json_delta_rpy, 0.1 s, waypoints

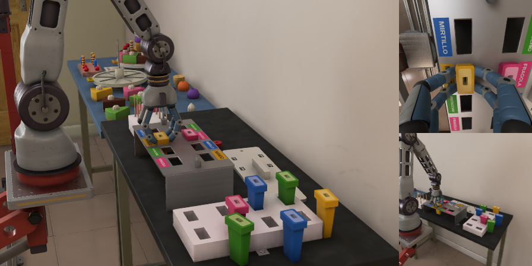R 593 17 110, 1 0 -100, 100 -1 1, 28, tips 18 -23 146, 18 22 146, -18 22 146, -18 -22 146. Camera 222 -1509 698, 28 89 -35, 95 -31 -1

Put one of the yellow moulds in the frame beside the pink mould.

{"arm": {"position": {"x": -0.1, "y": 0.0, "z": 0.8}, "rotation": {"roll": -0.2, "pitch": 0.3, "yaw": 0.0}, "grip": 0.12, "thumb": {"thumb_x": 0.0, "thumb_y": -0.1, "thumb_z": 0.0}, "middle": {"middle_x": 0.0, "middle_y": 0.1, "middle_z": 0.0}, "ring": {"ring_x": 0.0, "ring_y": -0.1, "ring_z": 0.0}}}
